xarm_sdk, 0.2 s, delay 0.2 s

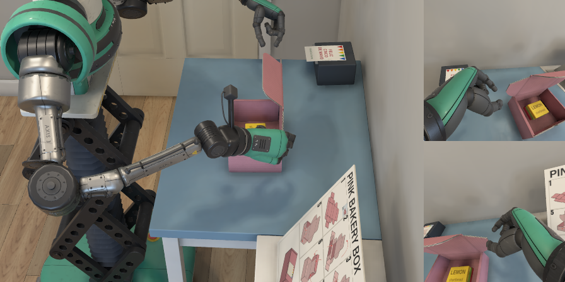R 506 -195 1049, 19 77 -61, 97 -24 0, 12, tips 15 28 124, 15 66 125, 7 43 74, -10 40 66, -21 39 60. L 479 201 1038, 1 -73 -68, -100 -2 0, 11, tips 15 -27 124, 15 -64 125, 7 -43 74, -10 -40 66, -21 -39 60. Base. Camera 494 -1341 2080, -9 73 -67, 100 8 -5
right.set_servo_cartesian([506.1, -195.3, 1048.8, 179.7, -52.3, 76.3])
right.set_gripper_position(108)
right.move_thumb(14.9, 27.7, 124.1)
right.move_index(14.9, 66.5, 125.0)
right.move_middle(6.6, 43.5, 73.8)
right.move_ring(-9.7, 40.0, 66.4)
right.move_little(-21.4, 38.6, 60.0)
left.set_servo_cartesian([478.7, 201.2, 1037.6, 179.8, -46.9, -88.9])
left.set_gripper_position(99)
left.move_thumb(15.5, -27.5, 124.1)
left.move_index(15.0, -64.3, 125.3)
left.move_middle(6.7, -43.0, 74.3)
left.move_ring(-9.7, -39.7, 66.0)
left.move_little(-21.2, -38.9, 59.8)
base.move(0.0, 0.0, 0.0)

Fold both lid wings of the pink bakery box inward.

right.set_servo_cartesian([505.7, -196.2, 1048.5, 179.7, -52.3, 76.4])
right.set_gripper_position(106)
right.move_thumb(15.0, 27.6, 124.2)
right.move_index(14.6, 66.7, 125.0)
right.move_middle(6.5, 43.6, 73.5)
right.move_ring(-10.2, 40.0, 66.2)
right.move_little(-20.8, 38.7, 60.1)
left.set_servo_cartesian([497.9, 167.4, 1046.9, 179.2, -52.4, -72.8])
left.set_gripper_position(111)
left.move_thumb(15.1, -27.6, 124.8)
left.move_index(14.6, -66.3, 125.8)
left.move_middle(6.6, -43.1, 74.7)
left.move_ring(-9.7, -39.5, 66.1)
left.move_little(-21.0, -38.9, 60.4)
base.move(-0.2, -0.1, 0.0)
